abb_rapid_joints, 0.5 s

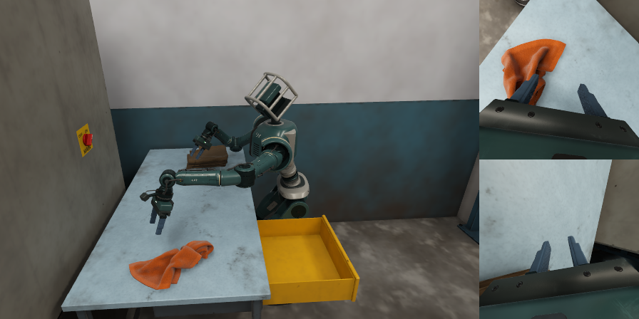R joints 45 31 -31 118 -132 96 -70, 506 -130 949, 53 32 -79, 68 40 61, 35. L joints 103 65 -102 60 84 -74 27, 557 589 951, 30 20 -93, 51 -86 -2, 77. Torso joints 326. Base. Camera 199 1582 1686, 1 -91 -41, -100 -1 -1
T_ROB_R: MoveAbsJ [45.2,31.2,-30.7,118.1,-131.6,95.7,-70.3], vmax, fine, tool0;
T_ROB_R: g_MoveTo 35.0;
T_ROB_L: MoveAbsJ [102.7,64.6,-101.8,59.9,84.5,-73.8,26.8], vmax, fine, tool0;
T_ROB_L: g_MoveTo 77.2;
Set_torso [326.3];
Set_base [0.0,0.0,0.0];

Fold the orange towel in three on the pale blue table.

T_ROB_R: MoveAbsJ [45.2,31.2,-30.7,118.1,-131.5,95.8,-70.3], vmax, fine, tool0;
T_ROB_L: MoveAbsJ [101.6,63.4,-101.3,56.2,84.7,-72.6,26.9], vmax, fine, tool0;
Set_base [-0.1,-0.1,0.0];
